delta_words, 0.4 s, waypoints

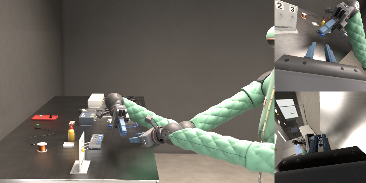R -56 428 1589, 24 48 -84, -21 87 44, 15. L -2 443 1549, -69 28 67, 63 -23 74, 32. Camera 555, 0 15 99, 100 -1 0

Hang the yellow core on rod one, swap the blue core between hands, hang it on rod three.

R right 3 up 1 near 1 tipnear 1 tipright 1 close 14 L left 5 away 4 tipaway 0
